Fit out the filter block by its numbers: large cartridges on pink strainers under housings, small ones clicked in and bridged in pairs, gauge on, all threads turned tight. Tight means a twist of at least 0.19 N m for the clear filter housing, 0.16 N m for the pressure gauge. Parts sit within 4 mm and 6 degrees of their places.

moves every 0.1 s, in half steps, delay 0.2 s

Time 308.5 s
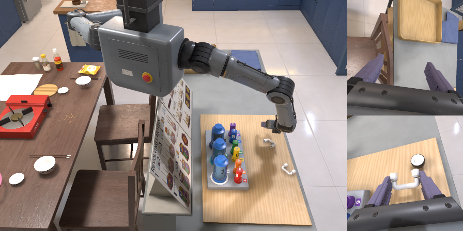C540 R624802585482567572598522504063e603688512 L454745722541583538591464480094e365673653

R434462482458526557500
R433462481456528554500
R434462482452530552500
R435462480448530549500
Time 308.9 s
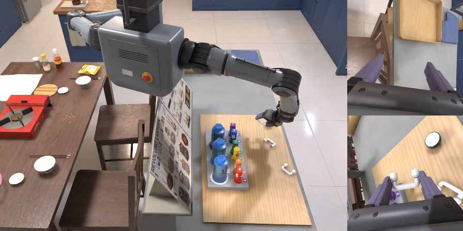C540 R612793581465573558577558474063e604677507 L454745722541583538591464480094e365673653

R433462481448528545500
R435462480446528541500
R436462481441530537500
R434462482439530534500
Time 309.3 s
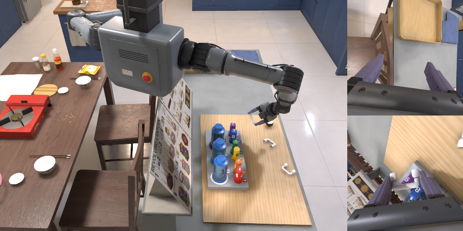C540 R597784577448576540544563437063e604672505 L454745722541583538591464480094e365673653

R433466481438530532500
R436474481437528528500
R448502485445522521500
R465532489455518514500
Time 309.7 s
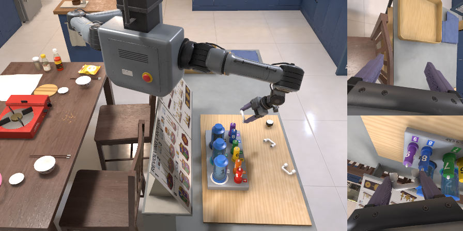C540 R583776572436574519512535407063e605672507 L454745722541583538591464480094e365673653

R479546492470512509500e503536543
R491544496486504504500e503526534
R500528500
R502510499500500500500
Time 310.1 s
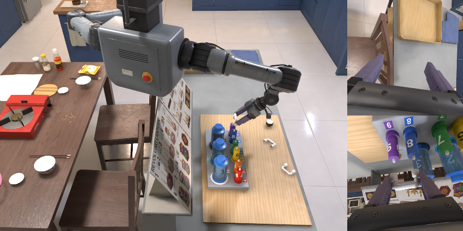C540 R575780569428570504496502400063e606679515 L454745722541583538591464480094e366673653

hold
hold
R498506501500496500500
R497514502498492501500
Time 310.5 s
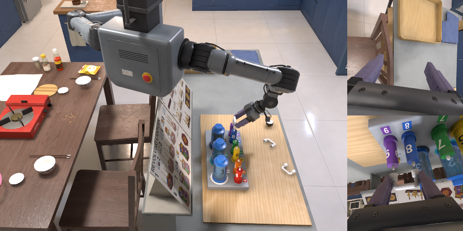C540 R575784569428569503496500400063e606681517 L454745722541583538591464480094e365673653

R498520504
R498522501
R501516497
hold
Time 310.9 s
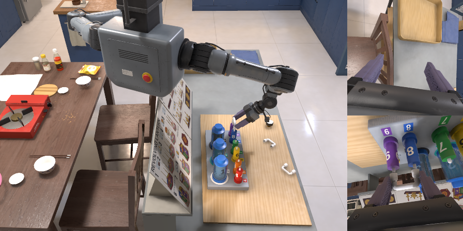C540 R574786570428569500499499400063e606683520 L454745722541583538591464480094e365673653

hold
hold
R500498500499500498490
hold
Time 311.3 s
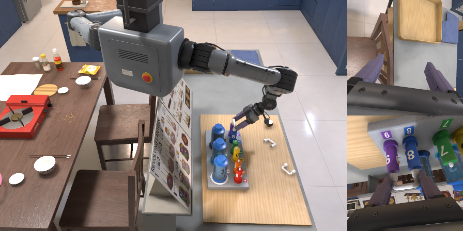C540 R574788570428569500499499400063e606684521 L454745722541583538591464480094e365673653

R500500500
hold
hold
hold
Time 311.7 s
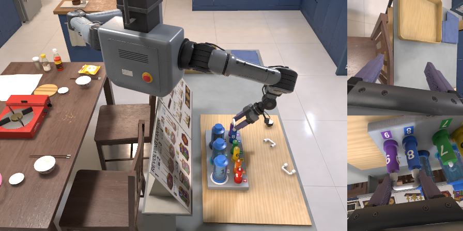C540 R574788570428570500499499400063e606684521 L454745722541583538591464480094e365673653

R500502500
R498510501
R497518499
R496520500
R493528500501500497500
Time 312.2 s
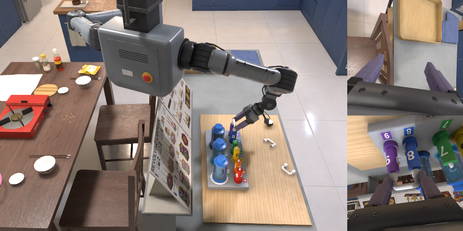C540 R574789570428569500499499400062e606685521 L454745722541583538591464480094e365673653

hold
R493524500
R496516500
R497506499
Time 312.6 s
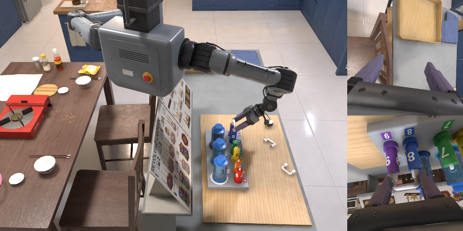C540 R574789570426567501499500400062e606686522 L455745722541583538591464480094e366673653

R498500501
R500496500
hold
hold
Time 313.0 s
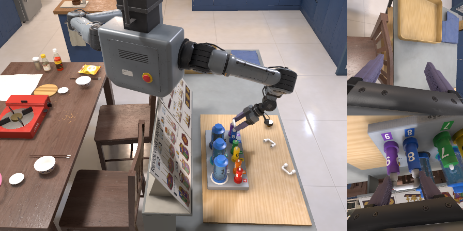C540 R574789570428569501499500400062e606685521 L454745722541583538591464480094e365673653

hold
R500496500498500501512
hold
hold
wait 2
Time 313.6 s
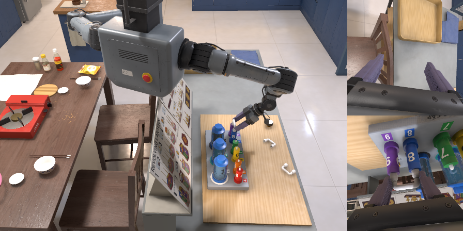C540 R574789570429570501499500400062e606684521 L454745722541583538591464480094e365673653

hold
R500500500498500501500
hold
hold
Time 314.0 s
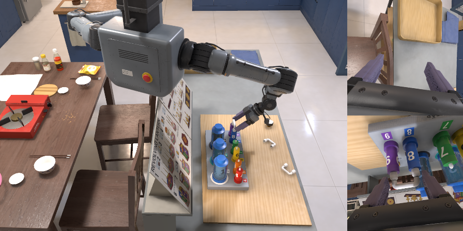C540 R574789570428570500499500400074e606684521 L454745722541583538591464480094e365673653

hold
R512478500
R522454498502500499500
R533448493508500490500
R538460485513498480500
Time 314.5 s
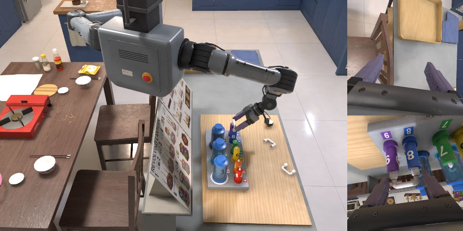C540 R575787570428569500499499400074e606683520 L454745722541583538591464480094e365673653

R541486472520496471500
R544512461524496463508
R546532452528494458500
R547540451526494455500
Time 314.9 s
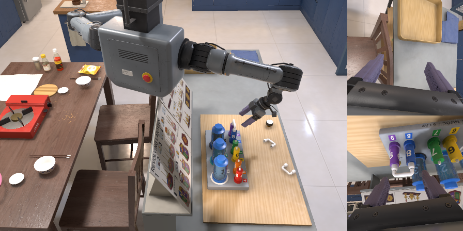C540 R583779566438579506502509400074e606673509 L454745722541583538591464480094e365673653

R551540449523492454500
R552536448523492454500
R555534444522492453500
R557530440518492450500
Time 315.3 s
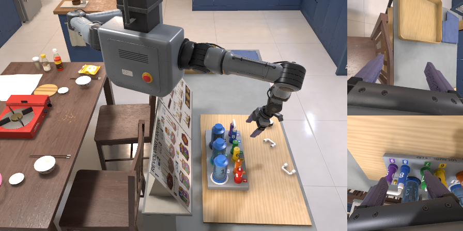C540 R594787556466592520513526404082e602663497 L454745722541583538591464480094e365673653

R559526439516492450500
R559524439514492451500
R558522435513492449500
R558518430510492449500
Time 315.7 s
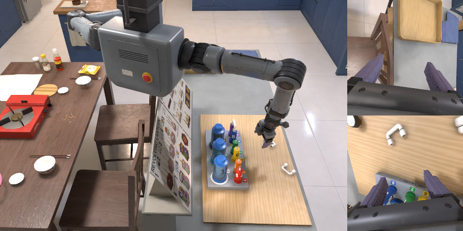C540 R606793543499595533530531410082e599658492 L454745722541583538591464480094e365673653

R556514427507492448500
R554514428505494447500
R552516429505494447500
R549520436503494448500
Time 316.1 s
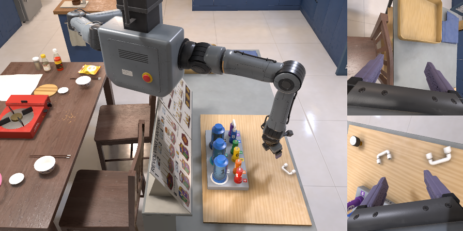C540 R619797528531586540546523414082e600662493 L454745722541583538591464480094e365673653

R540530451501496457500
R533540470501498464500
R525544491501500476500e477586512
R518544505500500488500
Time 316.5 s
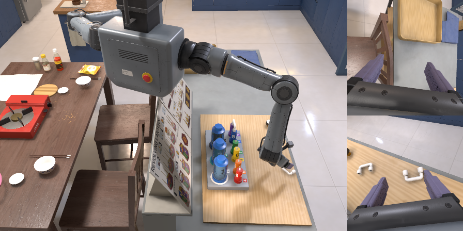C540 R630801514558569543555506417082e600681498 L454745722541583538591464480094e365673653

R510528505
hold
R500502500
hold
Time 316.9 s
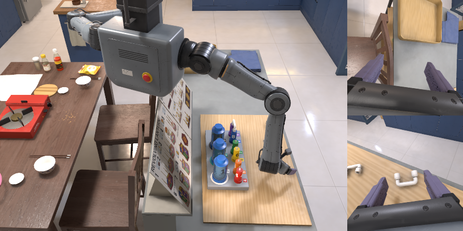C540 R634809513566561544556500417082e597694501 L454745722541583538591464480094e365673653

hold
hold
R507520507500502500500
R516540514
R515546516
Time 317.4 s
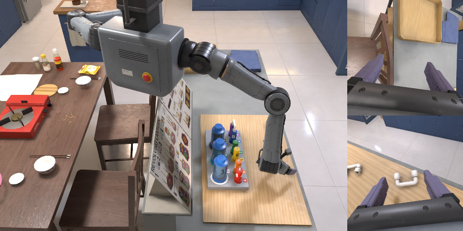C540 R634809513566562544555500417082e597694501 L454745722541583538591464480094e365673653

R514536510500500500478
R509522504
hold
R501502502
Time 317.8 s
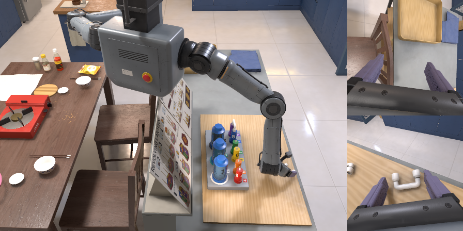C540 R637817516566561543555500416082e594702503 L454745722541583538591464480094e365673653

hold
hold
hold
hold
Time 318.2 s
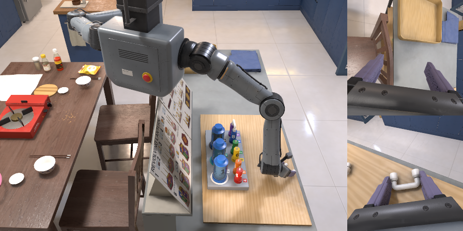C540 R638819516566561543555500416063e593703503 L454745722541583538591464480094e365673653

R500500500500500500496
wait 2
R500474500
R497448499500500504500
R495436496501500513500
R488436496502500522500
R473442495501502535500
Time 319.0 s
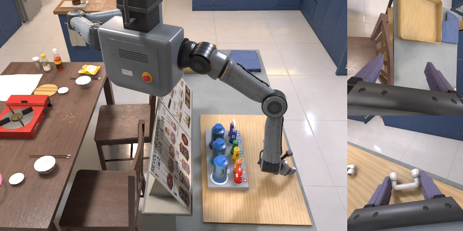C540 R638813516565562543555500416063e596697502 L454745722541583538591464480094e365673653

R458450493501504547500
R444458490502504551500
R433466488498504553500
R426470488497506554500
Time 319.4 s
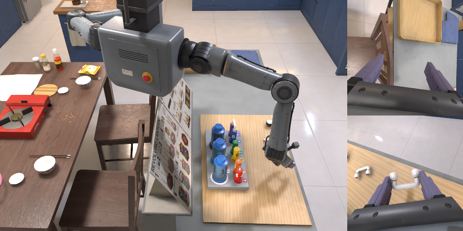C540 R632800515549576542551514415063e601674496 L454745722541583538591464480094e365673653

R426470488494508554500
R427470485491508553500
R427468482488508552500e483444485
R427468482487510554500
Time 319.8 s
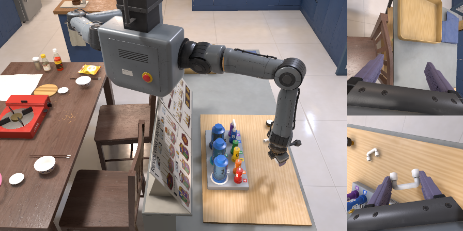C540 R617793513518590539538530412063e599655492 L454745722541583538591464480094e365673653

R425466483485510552500
R427466482483510551500
R427466482480510551500
R427464482477508550500
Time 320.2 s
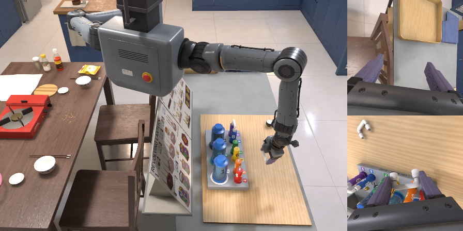C540 R601786509485594530519533408063e596645490 L454745722541583538591464480094e365673653

R427464482474508549500
R429468481472506546500
R432476482473506543500
R441504485477504538500
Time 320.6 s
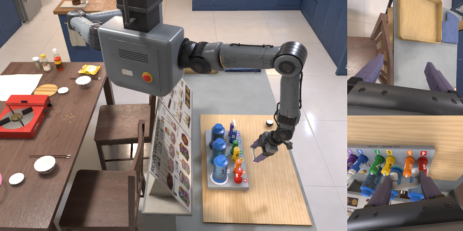C540 R585778506453586518503521402063e596641492 L454745722541583538591464480094e366673653

R458532489480502532500
R475544494486502519500
R492544498493500507500
R499528498
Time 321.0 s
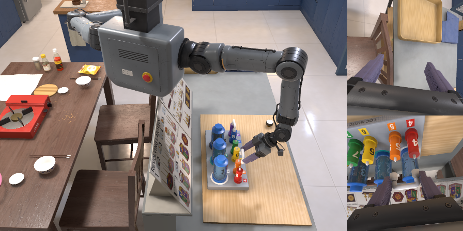C540 R572778503431572505496503400063e600651495 L454745722541583538591464480094e366673653

R500510500500500500500
hold
hold
R504504500
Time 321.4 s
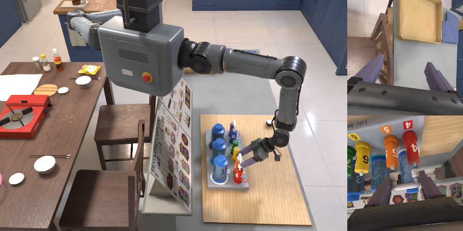C540 R571784502428569503496500400063e601659496 L454745722541583538591464480094e366673653

R504510500
R503516501
R500520500
R500514500
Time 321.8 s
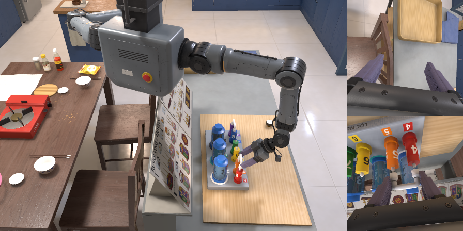C540 R572785502428569503495500400063e601659496 L454745722541583538591464480094e365673653

hold
hold
R502500499499500498490
hold
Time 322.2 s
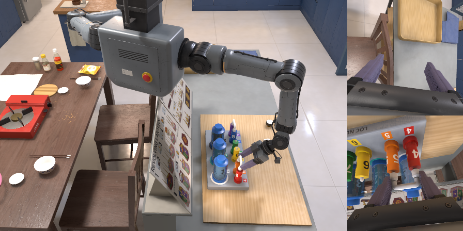C540 R572788502428569503496500400063e602662497 L454745722541583538591464480094e365673653

hold
hold
hold
hold
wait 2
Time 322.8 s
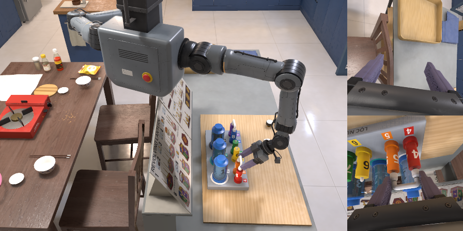C540 R572788502428570503496500400062e602662497 L454745722541583538591464480094e365673653

hold
R499508498
R497518499
R496524500500500500500
R497524499
R496526500
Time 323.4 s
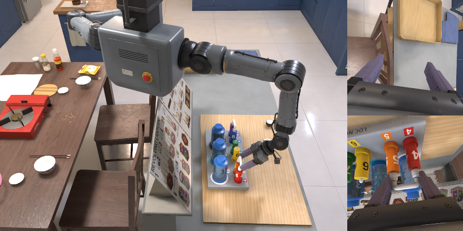C540 R571789502428569503495500400062e602663497 L454745722541583538591464480094e365673653

R498522501
R500514500
R503504501
R503498501
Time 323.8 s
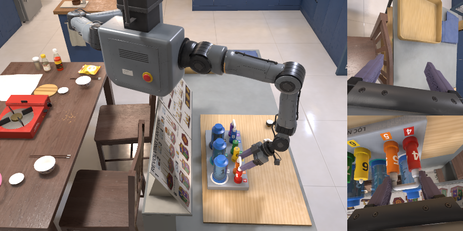C540 R571789502426567504495500400062e602665497 L455745722541583538591464480094e366673653

R504494500
hold
hold
hold
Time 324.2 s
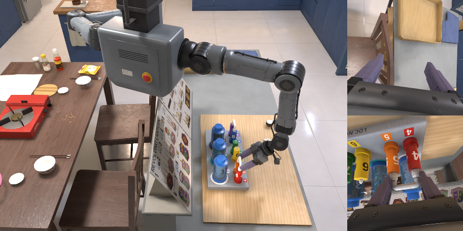C540 R571789502428570504495500400062e602663497 L454745722541583538591464480094e365673653

R504494500498500501511
hold
hold
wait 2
R498500501501500502500
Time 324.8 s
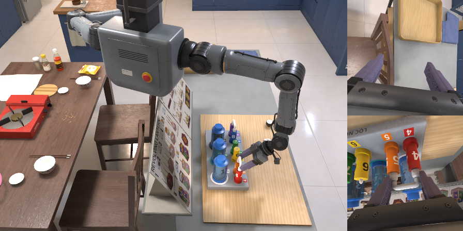C540 R571789502429570504495500400071e602663497 L454745722541583538591464480094e365673653

hold
hold
R509478499
R518454498
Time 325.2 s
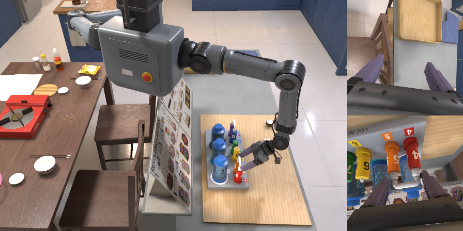C540 R572789502428569504495500400073e602663497 L454745722541583538591464480094e366673653

R518434498
R507426500
R498436501
R494452502
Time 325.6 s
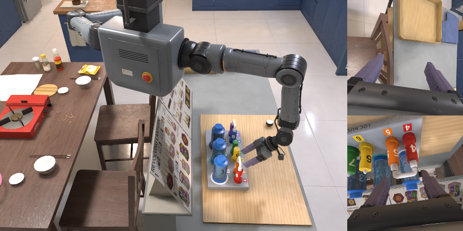C540 R575780502428570504495500400073e601655496 L454745722541583538591464480094e365673653

R494474502
hold
hold
hold
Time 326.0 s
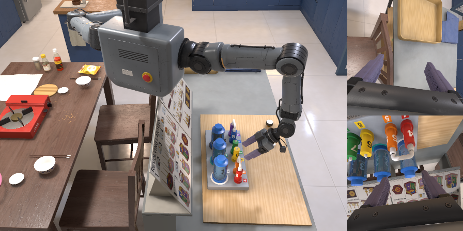C540 R574769502428570504495500400073e599644495 L454745722541583538591464480094e365673653

B498499504
B492498516
B484496532
B477494548
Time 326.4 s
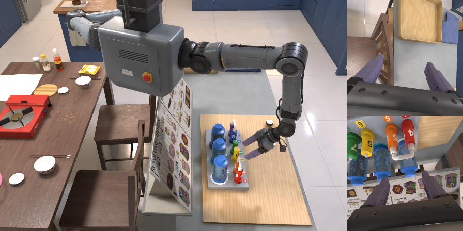C540 R574769503428569503496500400073e599644495 L453745721541583539591464481094e365673653

B472492559
B469491565
B469491567
B471491563
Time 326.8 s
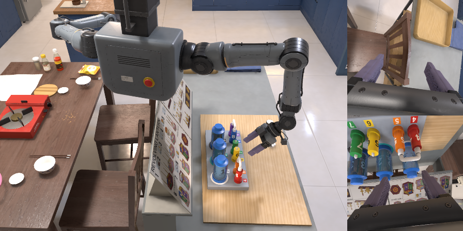C540 R578769509428569492512500401073e603644504 L425745707534583545593464495094e351673629

B474492554
B480494542
B488497527
hold
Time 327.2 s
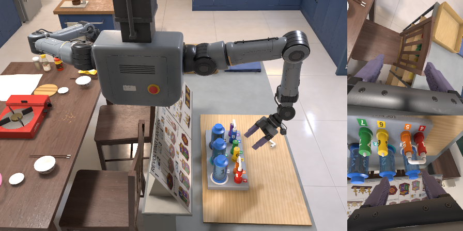C540 R582769517431569479529500404073e608644518 L395745684526583550592464512094e336673593

hold
hold
hold
hold
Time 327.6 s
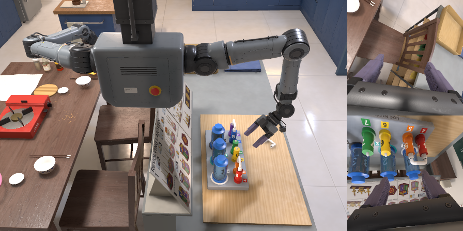C540 R583769519432569477532500405073e609644522 L391745680524582551592464514094e333673584

hold
R515510516494506494500
R530520533486516490500
R536524541474532481500
